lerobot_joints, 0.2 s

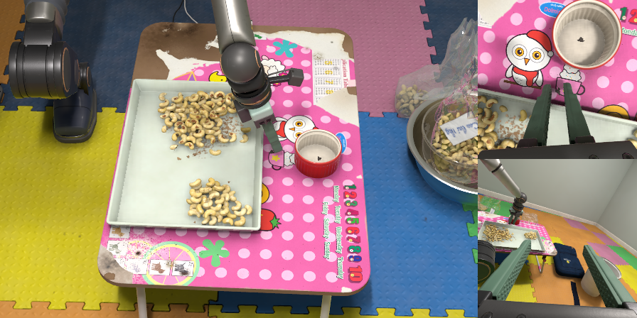R joints -29 8 8 128 -89 70 -94, 298 -80 608, 39 91 -11, 89 -35 28, 80. L joints 10 56 -35 55 50 -56 -77, 287 617 312, -9 29 -95, 96 29 -1, 18. Torso joints 44. Camera 1327 583 1440, -66 -2 -75, -4 100 1
{"right_j1.pos": -29.2, "right_j2.pos": 7.9, "right_j3.pos": 8.5, "right_j4.pos": 127.5, "right_j5.pos": -88.9, "right_j6.pos": 70.2, "right_j7.pos": -94.3, "right_grip.pos": 100, "left_j1.pos": 9.7, "left_j2.pos": 56.0, "left_j3.pos": -35.2, "left_j4.pos": 54.5, "left_j5.pos": 49.8, "left_j6.pos": -56.4, "left_j7.pos": -76.7, "left_grip.pos": 22, "t1.pos": 44.4}

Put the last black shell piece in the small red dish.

{"right_j1.pos": -29.2, "right_j2.pos": 7.9, "right_j3.pos": 8.5, "right_j4.pos": 127.5, "right_j5.pos": -88.9, "right_j6.pos": 70.2, "right_j7.pos": -94.3, "right_grip.pos": 100, "left_j1.pos": 9.7, "left_j2.pos": 56.0, "left_j3.pos": -35.1, "left_j4.pos": 54.6, "left_j5.pos": 49.8, "left_j6.pos": -56.4, "left_j7.pos": -76.6, "left_grip.pos": 22, "t1.pos": 44.4}
